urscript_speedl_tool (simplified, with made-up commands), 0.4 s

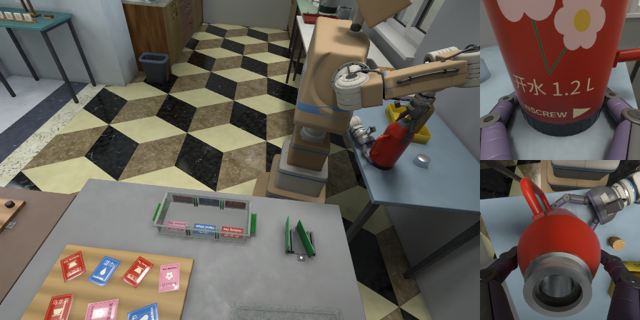R 710 596 800, -1 100 -1, 22 1 98, 99, tips 0 -59 146, 0 56 147. L 707 761 806, 35 18 -92, -93 0 -36, 100, tips 0 60 146, 0 -57 147. Base. Camera 1552, 4 71 71, 100 -6 0

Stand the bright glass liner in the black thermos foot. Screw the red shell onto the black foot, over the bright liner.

right: speedl(in_tool([-0.004, -0.004, 0.001, -0.01, 0.03, 1.93]), a=5)
right: rq_move(85)
right: set_thumb([0.000, 0.000, 0.000])
right: set_index([0.000, 0.000, 0.000])
left: speedl(in_tool([0.000, 0.000, 0.000, 0.00, 0.00, 0.00]), a=5)
left: rq_move(82)
left: set_thumb([0.000, 0.000, 0.000])
left: set_index([0.000, 0.000, 0.000])
set_base([0.000, 0.000, 0.000])
